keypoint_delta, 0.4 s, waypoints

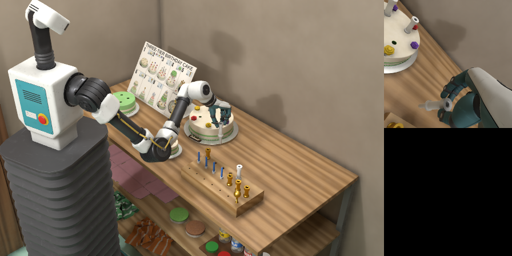R 128 1222 1810, 14 98 -16, 74 0 67, 18, tips 15 27 124, 24 60 125, 6 62 125, -10 41 60, -22 40 55. Base. Camera 1443, 0 57 82, 100 0 0

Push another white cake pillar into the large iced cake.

R442495653533501522494500513t500504499i499498500m500498499r500500500l500500500 B500500500
